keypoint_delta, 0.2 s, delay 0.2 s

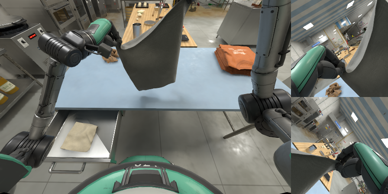R 136 52 426, 6 70 71, -37 -65 67, 0, tips 16 44 122, 21 57 125, 4 55 124, -13 53 122, -28 55 109. L -111 181 421, 29 70 65, -19 71 -68, 0, tips 14 -41 125, 20 -52 126, 3 -49 126, -13 -47 122, -27 -49 109. Base. Head 0 48. Camera 1334, 0 80 61, 100 0 0

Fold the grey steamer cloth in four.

R522519503474505496477504497t501509497i499493497m500498499r500500500l500500500 L479486513529501481533501480t502480492i499515495m501506497r500499500l500499500 B500500500
